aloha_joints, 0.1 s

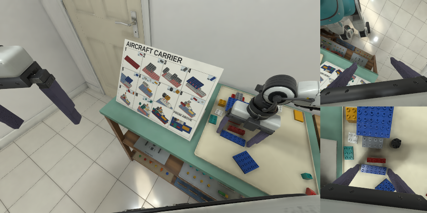R joints 102 73 -120 122 -97 72 86, 357 -330 18, 0 0 -100, -60 -80 0, 108. L joints 132 61 -108 124 -63 95 -119, 340 250 244, 0 0 -100, 0 100 0, 128. Torso joints 334. Base. Camera 146 -7 498, 64 -6 -77, -9 -100 0
[2.307, 1.059, -1.888, 2.158, -1.098, 1.659, -2.077, 1.00, 1.777, 1.277, -2.096, 2.131, -1.695, 1.265, 1.503, 0.84, 0.334, 0.000, 0.000, 0.000]

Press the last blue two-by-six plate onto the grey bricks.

[2.307, 1.059, -1.888, 2.158, -1.098, 1.658, -2.077, 1.00, 1.777, 1.278, -2.095, 2.132, -1.695, 1.264, 1.503, 0.65, 0.334, 0.000, 0.000, 0.000]
